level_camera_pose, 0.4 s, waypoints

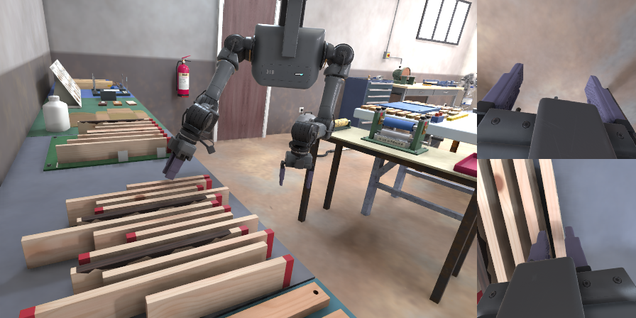R -199 386 845, -43 88 -21, -44 0 90, 26. L 254 463 1000, 0 100 0, -100 0 7, 94. Base. Camera 489, 3 35 93, 100 -7 0
R450596461457588479456500590026 L564616500500600500400500507094 B500500500

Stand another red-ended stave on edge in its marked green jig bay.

R450600461
